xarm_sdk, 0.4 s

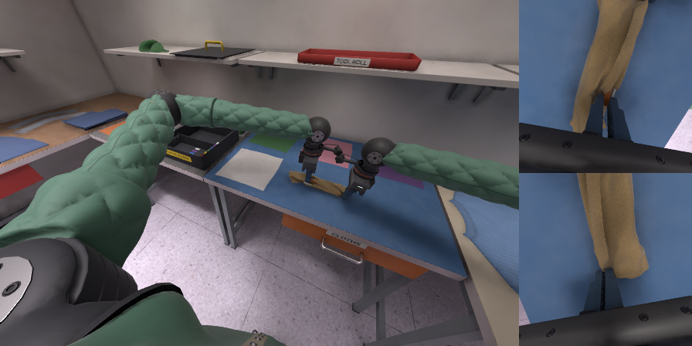R 676 -84 776, 0 14 -99, 100 0 0, 2. L 690 66 800, 0 -5 -100, -100 -4 0, 8. Base. Camera 140 34 1275, 69 31 -66, 41 -91 0
right.set_servo_cartesian([676.4, -83.9, 776.3, 179.9, -7.8, 89.8])
right.set_gripper_position(18)
left.set_servo_cartesian([690.5, 65.8, 800.1, -180.0, -2.9, -87.9])
left.set_gripper_position(61)
base.move(0.0, 0.0, 0.0)

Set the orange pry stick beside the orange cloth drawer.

right.set_servo_cartesian([676.5, -83.9, 776.2, 179.9, -7.8, 89.7])
right.set_gripper_position(0)
left.set_servo_cartesian([689.4, 70.2, 800.7, -180.0, -2.9, -88.0])
left.set_gripper_position(0)
